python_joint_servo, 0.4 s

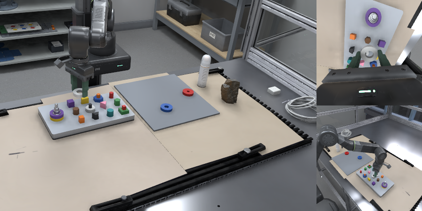R joints 25 50 56 0 74 45, 604 -324 954, 0 1 -100, -94 -34 0, 51. Torso joints 435. Base. Camera 1816 -758 1732, -70 47 -54, 49 86 10
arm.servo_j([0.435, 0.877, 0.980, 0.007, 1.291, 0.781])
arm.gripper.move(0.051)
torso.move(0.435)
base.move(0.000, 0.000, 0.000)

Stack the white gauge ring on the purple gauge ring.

arm.servo_j([0.549, 1.027, 0.684, 0.002, 1.433, 0.670])
arm.gripper.move(0.041)
